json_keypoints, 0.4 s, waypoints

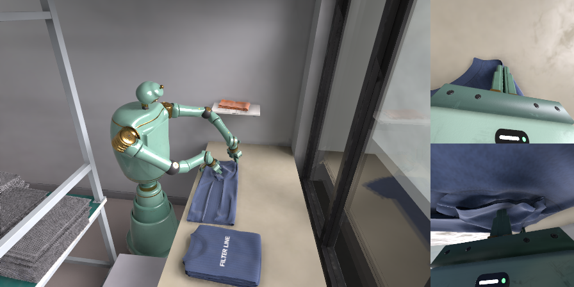R 466 225 821, 38 44 -82, -75 66 0, 0. L 550 399 825, 16 27 -95, 87 -50 0, 2. Base. Camera 877 -1266 1877, -25 85 -47, 96 29 1
{"right": {"points": [420.4, 172.8, 919.1, 473.2, 218.7, 821.1, 458.1, 231.9, 821.2]}, "left": {"points": [530.8, 367.5, 939.5, 559.0, 393.9, 825.3, 540.0, 404.8, 825.2]}, "base": [0.0, 0.0, 0.000]}

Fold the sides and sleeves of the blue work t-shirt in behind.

{"right": {"points": [420.8, 172.9, 917.9, 473.5, 218.6, 819.8, 458.5, 231.8, 819.9]}, "left": {"points": [542.0, 373.1, 948.0, 566.9, 401.6, 833.6, 547.4, 410.1, 833.5]}, "base": [-0.2, 0.0, 0.000]}
